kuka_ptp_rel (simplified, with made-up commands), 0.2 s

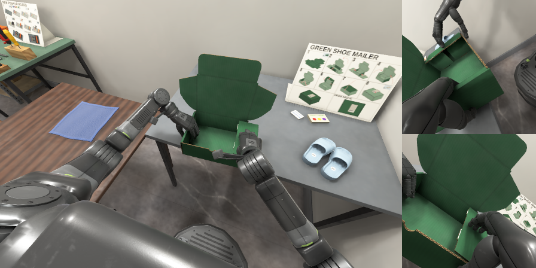R joints 23 11 -50 114 -13 -79 48, 443 7 90, 28 8 -96, 95 11 29, 86, tips 15 -4 124, 21 98 125, 4 97 125, -13 98 122, -28 97 106. L joints 35 33 -23 71 79 -88 -74, 467 249 20, -6 -6 -100, -10 99 -5, 6, tips 18 -44 122, 21 -64 124, 5 -67 123, -12 -65 121, -28 -90 109. Torso joints 320. Base. Head 20 51. Camera 66 27 625, 58 22 -79, 35 -94 -1

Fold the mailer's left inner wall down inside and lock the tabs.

R: PTP_REL {A1 0.13, A2 0.29, A3 0.18, A4 2.44, A5 0.27, A6 -1.91, A7 -0.80}
R: GRIP(80.1)
L: PTP_REL {A1 0.23, A2 1.08, A3 -1.01, A4 4.47, A5 -2.01, A6 -0.91, A7 4.43}
L: GRIP(0.2)
L: SET_thumb({thumb_x 2.4, thumb_y -11.4, thumb_z -9.7})
L: SET_index({index_x -0.1, index_y 7.1, index_z -3.0})
L: SET_middle({middle_x 0.0, middle_y 3.6, middle_z -1.5})
L: SET_ring({ring_x 0.0, ring_y 1.6, ring_z -0.5})
